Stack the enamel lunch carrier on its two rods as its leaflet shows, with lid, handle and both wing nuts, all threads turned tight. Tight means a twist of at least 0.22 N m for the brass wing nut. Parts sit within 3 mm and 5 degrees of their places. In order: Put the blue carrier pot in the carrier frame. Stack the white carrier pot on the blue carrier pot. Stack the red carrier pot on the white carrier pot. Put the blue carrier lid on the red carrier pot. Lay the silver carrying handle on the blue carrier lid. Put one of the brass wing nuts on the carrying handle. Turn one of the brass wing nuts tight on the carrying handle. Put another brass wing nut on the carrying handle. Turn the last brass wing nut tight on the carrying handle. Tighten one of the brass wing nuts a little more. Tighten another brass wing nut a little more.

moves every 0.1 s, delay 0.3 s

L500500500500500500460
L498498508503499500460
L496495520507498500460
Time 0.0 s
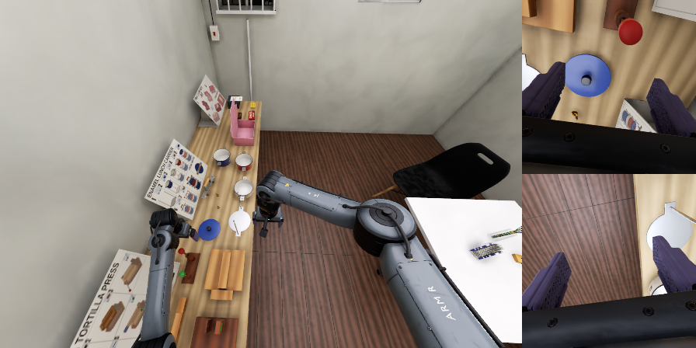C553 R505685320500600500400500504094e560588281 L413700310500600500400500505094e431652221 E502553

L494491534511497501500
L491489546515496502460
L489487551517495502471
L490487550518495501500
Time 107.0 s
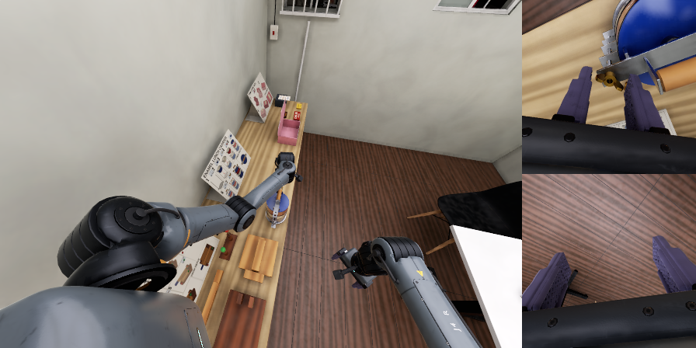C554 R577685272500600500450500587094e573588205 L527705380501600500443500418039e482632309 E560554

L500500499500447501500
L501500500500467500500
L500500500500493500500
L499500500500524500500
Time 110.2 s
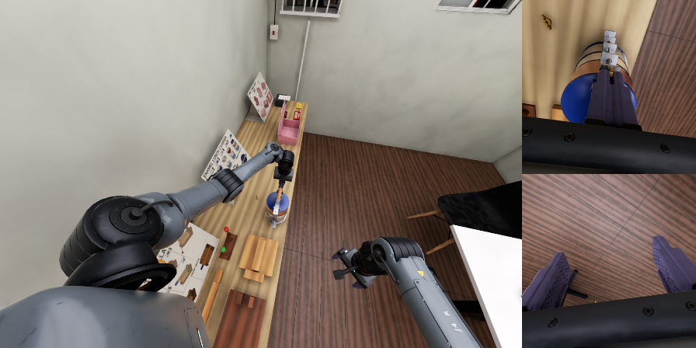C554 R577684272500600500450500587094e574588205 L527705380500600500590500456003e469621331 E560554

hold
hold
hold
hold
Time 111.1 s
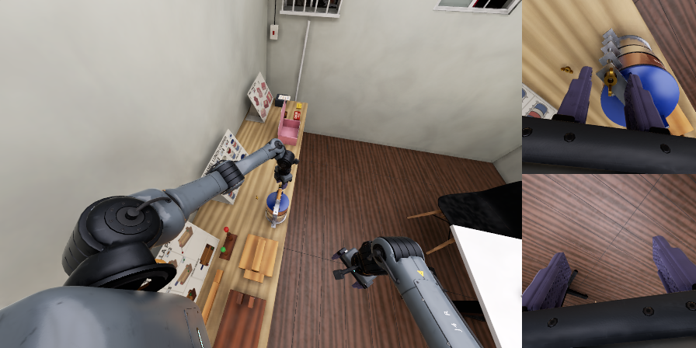C554 R577684272500600500451500587094e573588205 L527705380500600500550500413039e469619332 E560554

L500500500500441500500e498516486
L500500500500442500500
L500501499500442500500
L500500500501442500500
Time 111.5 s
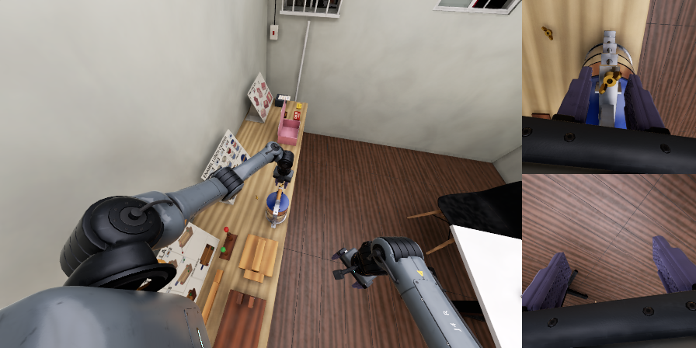C554 R577685272500600500450500587094e573588205 L527705380500600500596500473039e468623329 E560554

L500500500501442500500
L500501499500442500500
L501500500500442500500
L501500500500442501500
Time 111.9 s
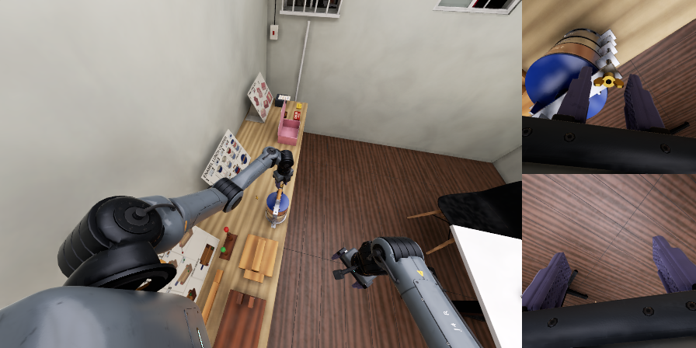C554 R577684272500600500450500587094e573588205 L527705380501600500574500567039e468632320 E560554

L500500500500442501500
L500500500501442500500
L500500500501442500500
L500500500500442500500
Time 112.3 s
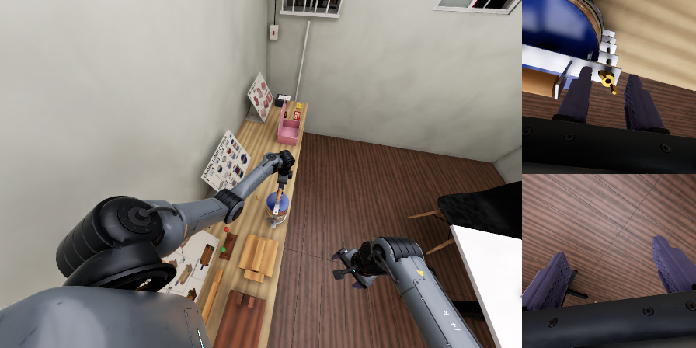C554 R577684272500600500451500587094e573588205 L527705380500600499494501600039e469636313 E560554

L501500500500442500500
L500500500501442501500
L500500500501442501500
L500500501500442500500
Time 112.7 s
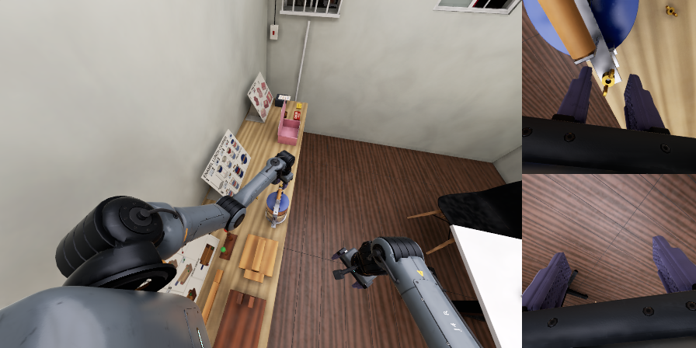C554 R577684272500600500450500587094e573588205 L527705380501600500418501557039e472638309 E560554

L500500501500442500500
L500500500500442500500
L500500499500442501500
L500500500500442501500
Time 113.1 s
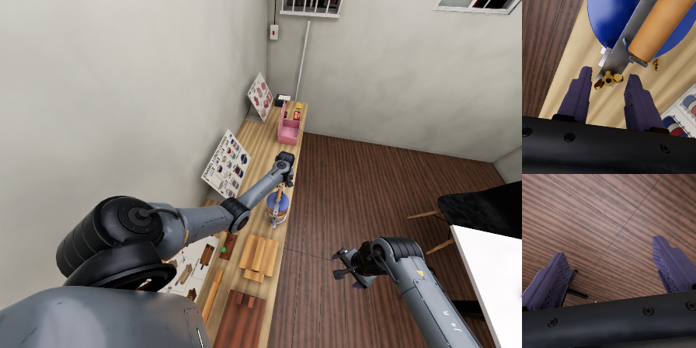C554 R577684272500600500450500587094e573588205 L527705380500600500404500472039e476636308 E560554

L500499500500442500500
L500500500500442500461
L500500500500442501500
L501499500500446501500
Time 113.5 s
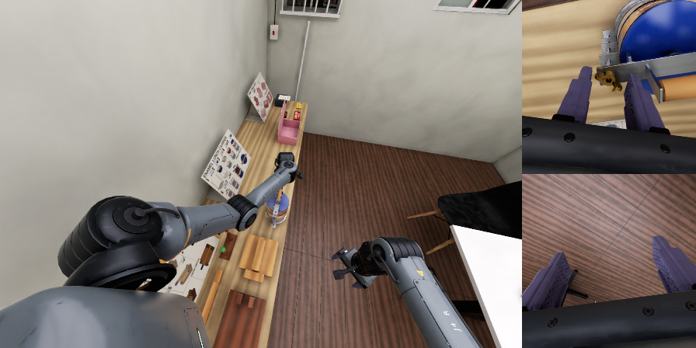C554 R577684272500600500450500587094e573588205 L527705380500600500452500412039e482632309 E560554

L501499499500467501500
L500500500500493501500
L499501500500524500500
L499500500500548500500
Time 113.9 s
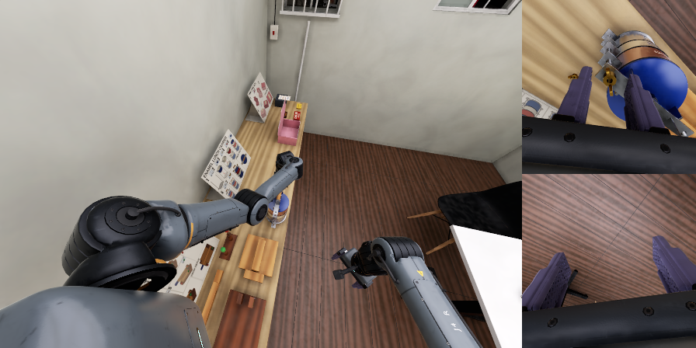C554 R577684272500600500450500587094e573588205 L527705380500600500537500407035e490625311 E560554

L499500501500558500500
L500500501500560500500
L500500501500560500500
L500500501500560500500
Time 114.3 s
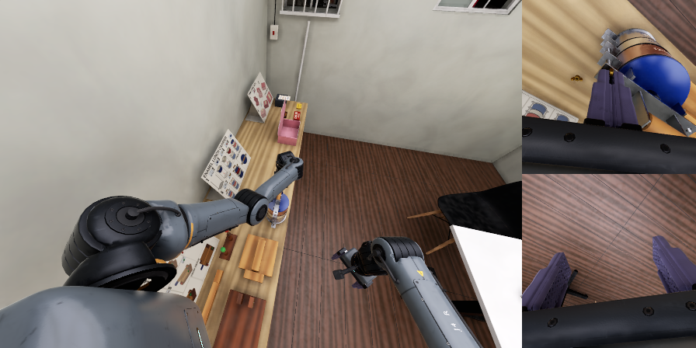C554 R577684272500600500450500587094e573588205 L527705380500600500511500401003e488627310 E560554

L499500501500560500500
L499500501500560500500
L500500501500559500500
L500500501500559500500
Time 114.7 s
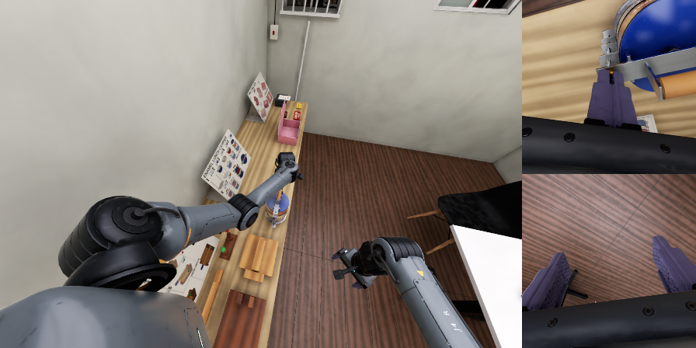C554 R576684272500600500450500587094e573588205 L527705380500600500429500430003e481633309 E560554

L500500501500560500500
L500500501500560500500
L500500501500560500500
L500500501500559500500
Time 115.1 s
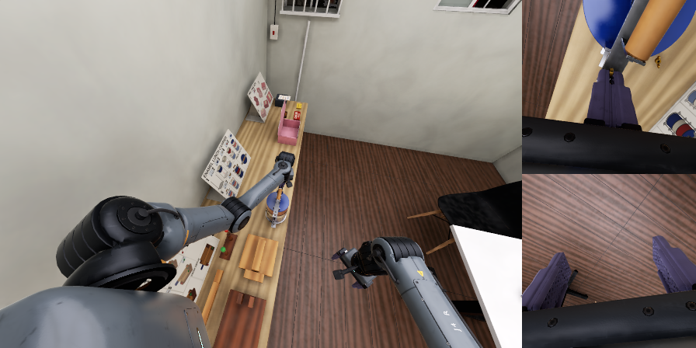C554 R576684272500600500450500587094e573588205 L527705380500600500403500522003e473637308 E560554

L500500501500560500500
L500500501500560500500
L500500501500559500500
L500500501500560500500
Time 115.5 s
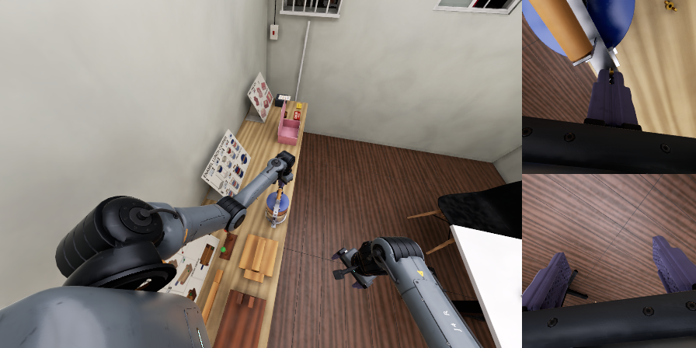C554 R576684272500600500450500587094e573588205 L527705380500600500447500585003e470638310 E560554

L500500501500560500500
L500500501500559500500
L500500501500560500500
L500500501500560500500
